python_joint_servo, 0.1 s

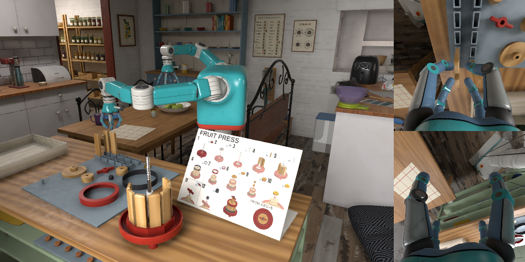R joints 103 78 -82 115 -67 90 147, 394 -281 318, 0 0 -100, 0 100 0, 126, tips 0 -73 123, 72 0 123, 0 72 123, -72 0 123. L joints 74 50 -61 77 -95 95 152, 548 273 185, 0 0 -100, -36 93 0, 32, tips 0 23 123, 23 0 123, 0 -22 123, -23 0 123. Torso joints 513. Base. Camera -121 1615 632, 16 -94 -31, -99 -17 0
right.servo_j([1.794, 1.359, -1.426, 2.001, -1.166, 1.574, 2.574])
right.gripper.move(0.126)
right.move_thumb(0.000, -0.073, 0.123)
right.move_index(0.072, 0.000, 0.123)
right.move_middle(0.000, 0.072, 0.123)
right.move_ring(-0.072, 0.000, 0.123)
left.servo_j([1.295, 0.880, -1.065, 1.348, -1.652, 1.652, 2.651])
left.gripper.move(0.032)
left.move_thumb(0.000, 0.023, 0.123)
left.move_index(0.023, 0.000, 0.123)
left.move_middle(0.000, -0.022, 0.123)
left.move_ring(-0.023, 0.000, 0.123)
torso.move(0.513)
base.move(0.000, 0.000, 0.000)

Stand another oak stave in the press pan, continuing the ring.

left.servo_j([1.282, 0.842, -1.078, 1.321, -1.672, 1.623, 2.665])
left.move_thumb(0.000, 0.024, 0.123)
